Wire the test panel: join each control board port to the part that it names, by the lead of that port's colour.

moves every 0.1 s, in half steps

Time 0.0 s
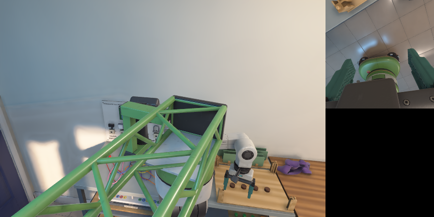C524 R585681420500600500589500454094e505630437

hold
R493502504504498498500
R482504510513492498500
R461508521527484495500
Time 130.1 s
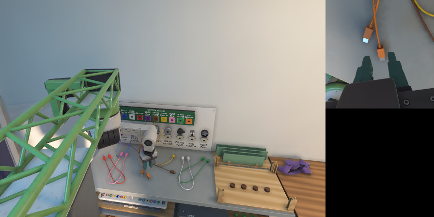C524 R477713496492599513586500550029e401642505

R501528490
hold
R501504499
hold
hold
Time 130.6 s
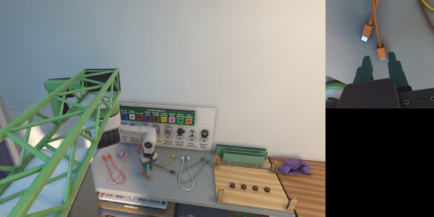C524 R477716495493599512586500550029e401645504

R500504500
R500510500
R501522501
R503530500499498499500e503508497
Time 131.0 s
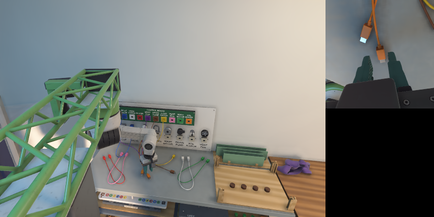C524 R477719495493599512586500550029e401646503

R501536499e504512496
R501538501
R500536500
R500532500
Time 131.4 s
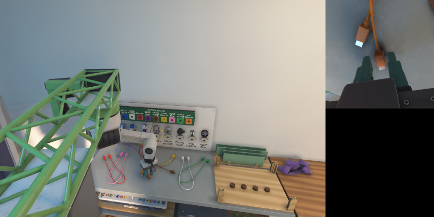C524 R477727495493599511586500551029e402649502

R500522500
R501514499
R501506499
hold
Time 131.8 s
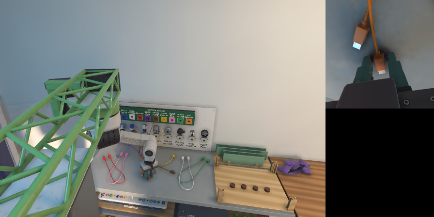C524 R477730495493599511586500551029e402651501

hold
R500498500500500500471
hold
hold
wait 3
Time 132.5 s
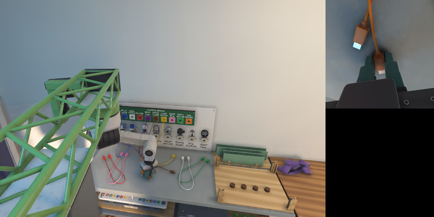C524 R477730495493599511586500551016e402651501

hold
hold
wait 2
R499490499
R496476499
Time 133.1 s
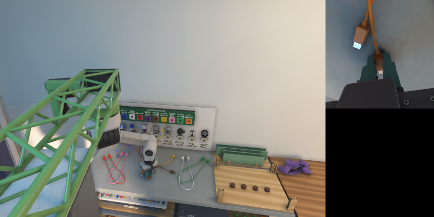C524 R477729495493599511586500551014e402651501

R489456500500496500500e486476506
R477446503500492500500e475468504
R455454507500490500500e454466490
R435472510500488500500e436468475
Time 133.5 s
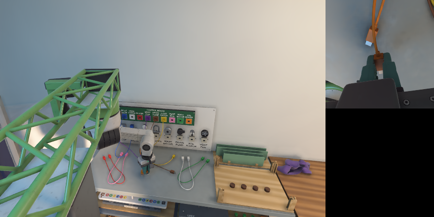C524 R472720496493599511584500555014e396645501

R425488512500486500500
R425498515500486500500
R427510513500486500500
R431522515500486503500e448484462
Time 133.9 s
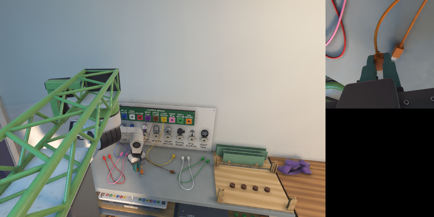C524 R456719498492599510578500563014e381640492

R451538511500488503500e469500471
R473550508500492500500e487514479
R487544505
R494528500
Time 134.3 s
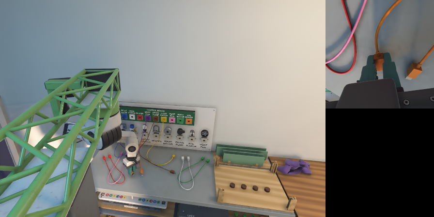C524 R449727500491599510573500568014e377641487

R499514499
hold
hold
hold
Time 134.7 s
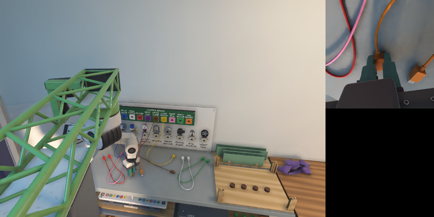C524 R449730500491599510574500568014e377642487

hold
hold
hold
R500500500500500500512
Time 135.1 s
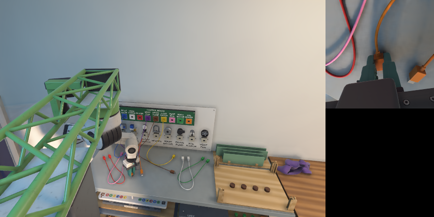C524 R449730500491599510574500568014e377642487

hold
hold
hold
hold
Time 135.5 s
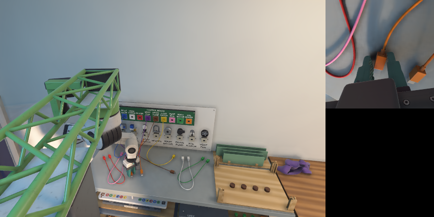C524 R449730500491599510574500568027e377642487

R500498500
hold
hold
hold
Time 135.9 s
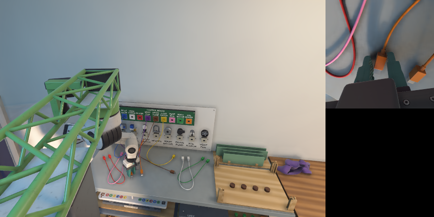C524 R449730500491599510574500568027e377642487

hold
hold
hold
R500490500500502500500
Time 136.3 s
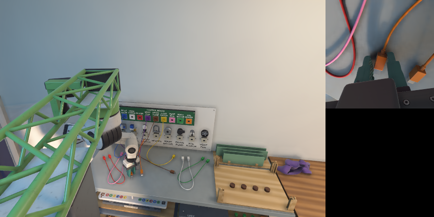C524 R449729500491599510574500568027e377642487

R501476499500506500500
R503454500500518500500
R508440500500532500500
R531446502500548500500e518448542
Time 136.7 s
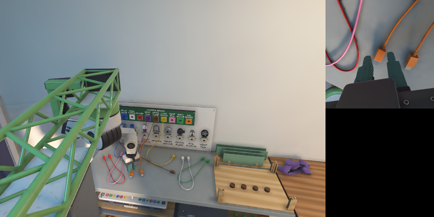C524 R450720500493599511584500554026e376636489

R553460506500556500500e541458555
R563480510500550500500e551478554
R560494512500538500500e554494545
R546504513500522500500
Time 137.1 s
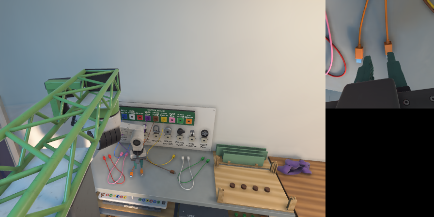C524 R462716503497599513597500524026e385631500

R527504509
R511502505
R504500501
hold
hold
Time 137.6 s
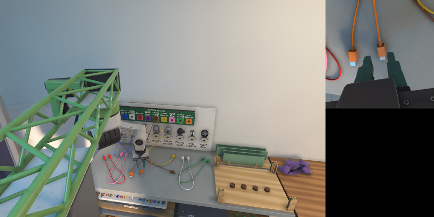C524 R465717504497599513597500522026e389632502

R500508500
R500516500500502500500
R501528499
R503538500
